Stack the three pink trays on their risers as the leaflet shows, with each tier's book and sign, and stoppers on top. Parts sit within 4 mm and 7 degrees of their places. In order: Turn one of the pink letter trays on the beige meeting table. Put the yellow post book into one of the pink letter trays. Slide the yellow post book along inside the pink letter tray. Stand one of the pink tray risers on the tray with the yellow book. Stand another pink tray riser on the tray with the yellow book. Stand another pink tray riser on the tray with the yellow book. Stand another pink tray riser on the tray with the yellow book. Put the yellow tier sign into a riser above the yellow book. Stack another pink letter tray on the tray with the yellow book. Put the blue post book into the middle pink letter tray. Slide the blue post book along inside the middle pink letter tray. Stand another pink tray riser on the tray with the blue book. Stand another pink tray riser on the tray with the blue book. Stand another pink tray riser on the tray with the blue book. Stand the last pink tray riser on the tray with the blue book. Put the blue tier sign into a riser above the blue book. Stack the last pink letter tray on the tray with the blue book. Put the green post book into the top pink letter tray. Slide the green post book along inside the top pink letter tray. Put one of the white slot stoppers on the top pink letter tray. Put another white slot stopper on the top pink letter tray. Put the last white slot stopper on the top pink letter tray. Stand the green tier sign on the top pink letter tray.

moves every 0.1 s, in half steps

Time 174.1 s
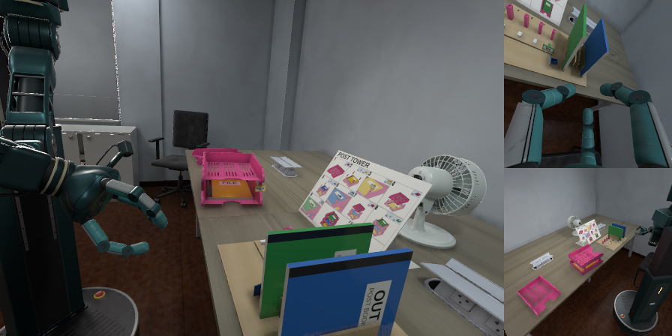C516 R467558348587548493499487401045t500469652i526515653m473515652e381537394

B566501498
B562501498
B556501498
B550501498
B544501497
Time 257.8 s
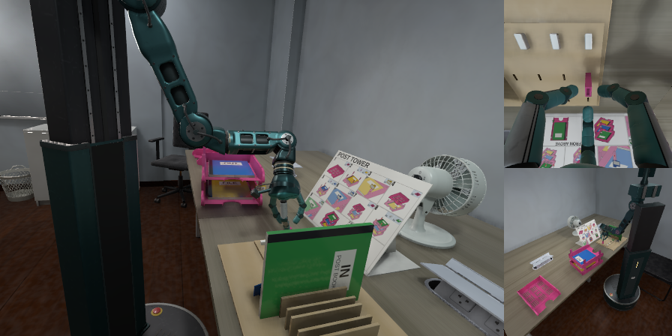C516 R536594435520598507522489597036t500473653i523513653m478513653e464528435

hold
hold
R502514503498500501500
R504528502498502501500
R507532502
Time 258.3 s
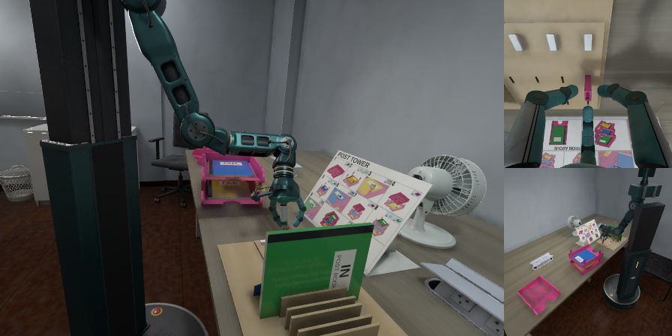C516 R536598435519598506523490597036t500473653i523513653m478513653e465527435

R506528501
R504524502
R504522502
R504512502
hold
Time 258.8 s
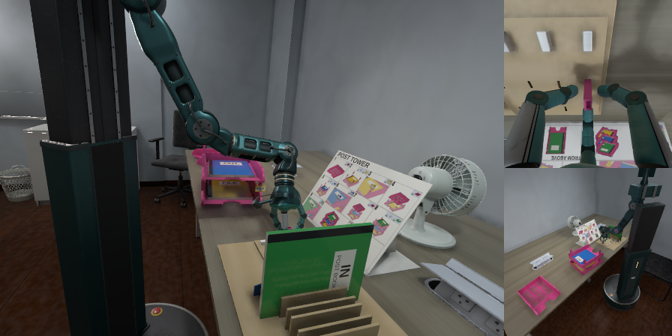C516 R537603436520598506523490597036t500473653i523513653m478513653e468526436

hold
Rt500511500i491495500m509495500
Rt500513500i489493498
Rt500512500i488493497m509495500
Ri487493495
Rt500504499i487493494
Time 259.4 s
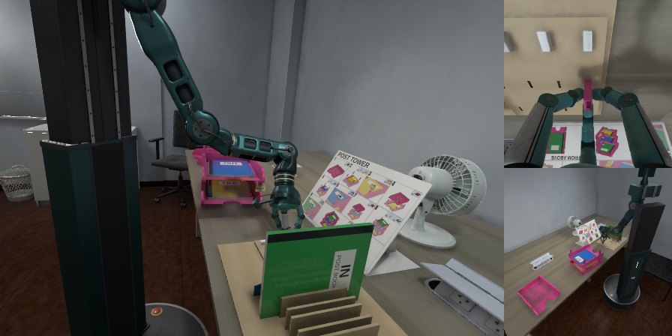C516 R537603436520598506523490597014t500485654i512507651m486508653e468526436

Rt500506498i487492493m504498499
Rt500509496m505497497
Rt500512495m507496496
Rt500514494m508495496
Rt500516492m509495495
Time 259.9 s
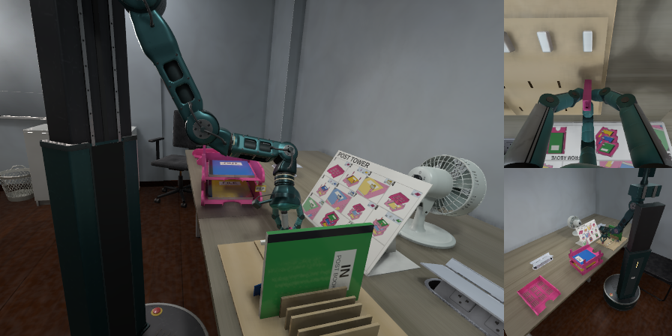C516 R537603436520598505523490597011t500486654i511506651m487508653e468526436

R500500500
hold
R500498500
R500488500
R500476500
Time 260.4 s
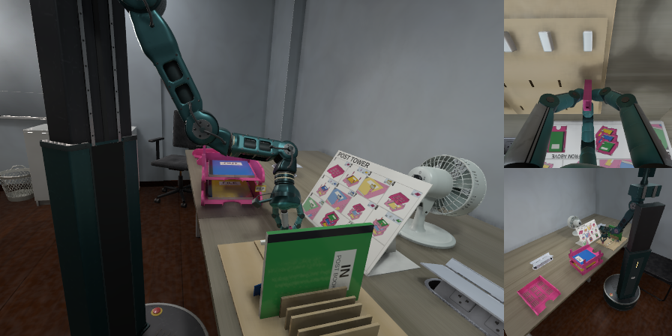C516 R537601435520598506523490597011t500486653i511506651m487507653e468526436

R500462500
R500452500
R500448500
R500452500
R500470500
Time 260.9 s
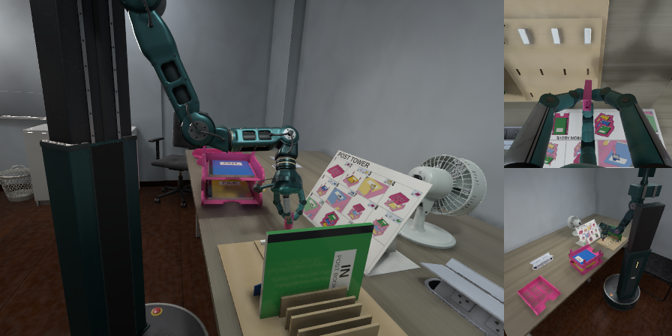C516 R537589436520598506523490597011t500486653i511506651m487507653e466527435

hold
hold
hold
R497490520500490500500
R491478544500478500500
R483462575500462500500
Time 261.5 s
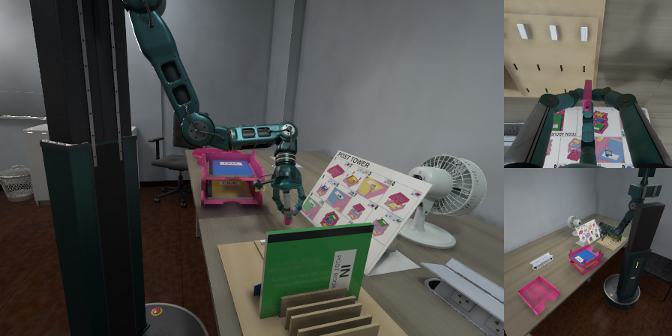C516 R537587440519598507516490598011t500486653i511506651m487507653e465527436

R478450598499452498500
R473442615497446500500
R471442619497442500500
R472440620498440501500
R471442621498440501500
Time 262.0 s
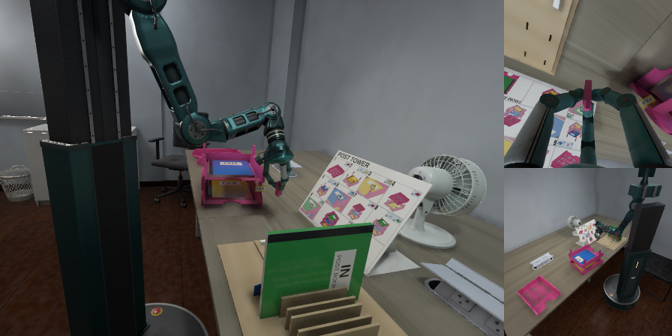C516 R530573468515598513469492595011t500486653i511506651m487507653e460528444

R471442621499440498500
R471444621499438498500
R471446621497438500500
R470448624498436501500
R470454620500438500500
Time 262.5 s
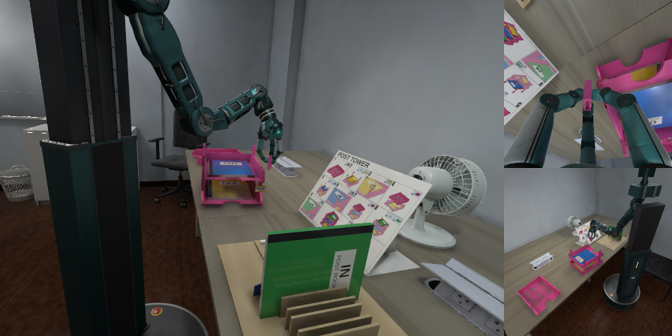C516 R522559499507598516424495565011t500486653i511506651m487507653e461523458

R472460610502444499500
R476474592502454499500
R481492569500466500500
R490514537500480500500
R497526512
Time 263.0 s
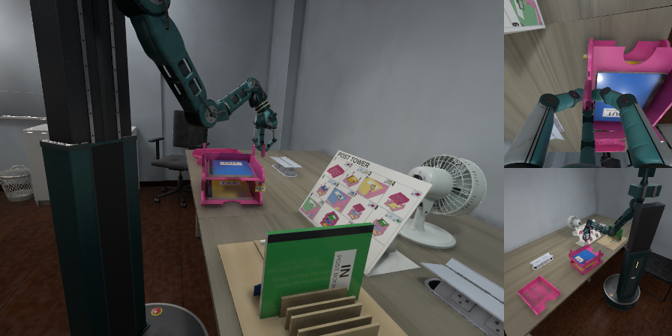C516 R517554520501599517406496533011t500486653i511506651m487507653e462519467

R500524500
hold
hold
hold
hold
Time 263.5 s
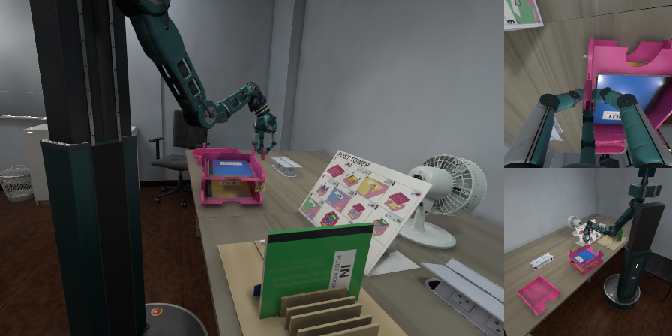C516 R517557521501599517406495533011t500486653i511506651m487507652e461519466

R500502500
R500506500
R500510500
R500510500
R500510500
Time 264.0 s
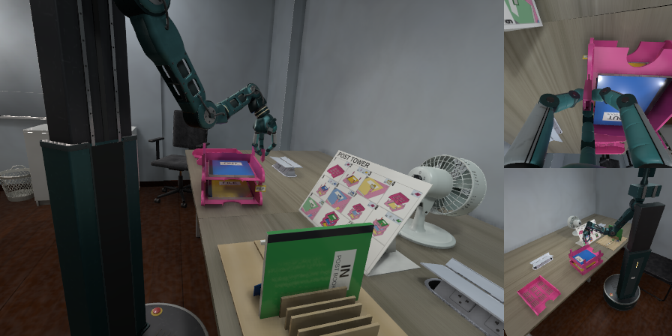C516 R517559521501599517406495533011t500486653i511506651m487507652e461520466

R499510498
R499512498
R500512500
R500512500
R500510500
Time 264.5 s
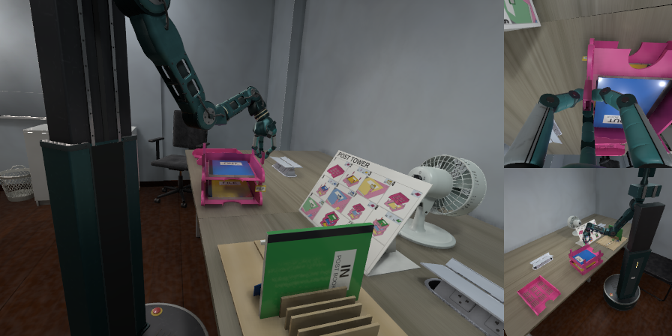C516 R517562521501599517406495533011t500486653i511506651m487507652e461520465

R500510500
R500510500
R499512498
R499510498
R500510500
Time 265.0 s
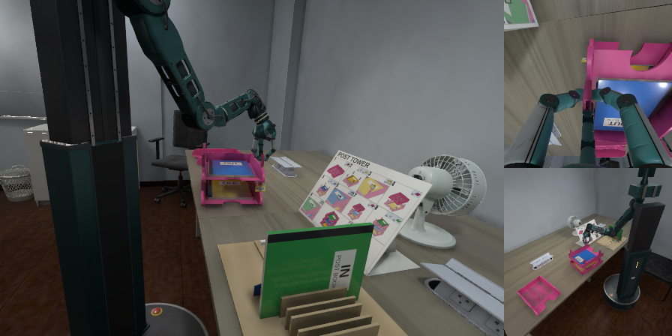C516 R517565520501599517406495533011t500486653i511506651m487507652e460520465

R500510500
R500508500
hold
hold
R500500500
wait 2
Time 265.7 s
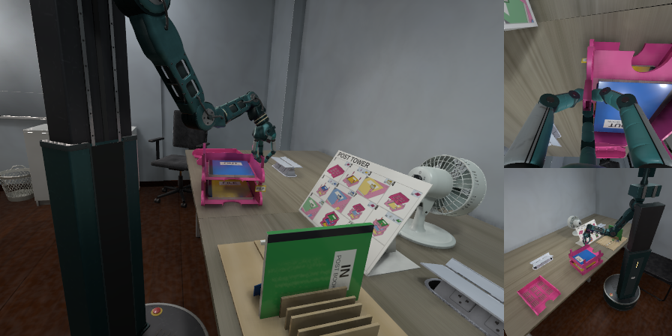C516 R517566521501599517406495533011t500486653i511506651m487507652e460521465

Rt500489498i507504499m492505499
Rt500491497m493504499
Rt500491497i507504499m493504499
Rt500491500i510506501m494503501
Rt500496502i505503502m498501501
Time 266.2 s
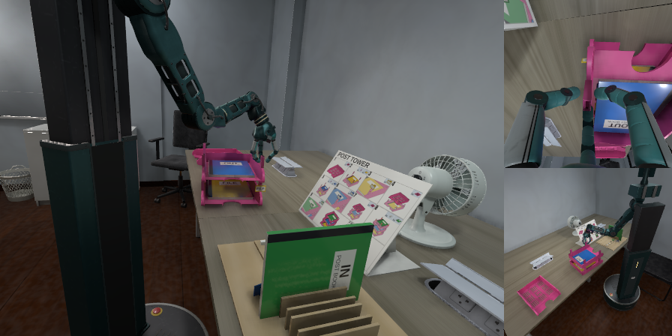C516 R517566521501599517406495533030t500476650i519511650m480512651e460521465

Rt500500502i502501502
Rt500503501
hold
hold
hold
R500476500t500501500i499499500m502499500
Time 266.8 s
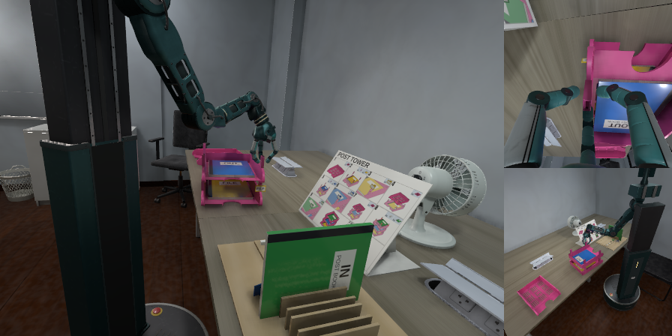C516 R517566521501599517406495533032t500476652i521512652m479512652e460521465

R501454494t500505498i493496497m507496497
R501444472500504500500t500501500i498499500m502499500
R499456441498510501500t500499501i501501501m499501501
R497478402497518500500
R497502375494522499500
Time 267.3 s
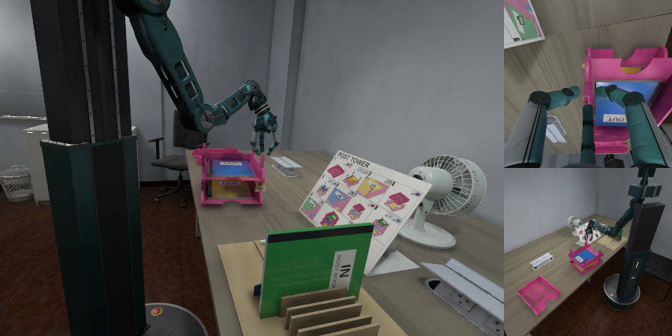C516 R517556510503599517408496539028t500477652i519511652m481511652e459523460

R496520361493524498500
R495528359492524496500
R496534364490522497500
R497538365490520497500
R498542367490520497500
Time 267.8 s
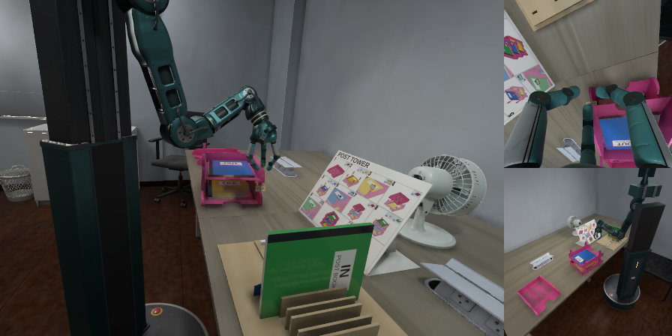C516 R516563474508599510418501557030t500477653i520512652m480511653e449531441

R497544365490520497500
R498546367490518497500
R498548367490518497500
R496550368490518497500
R498550370490520497500
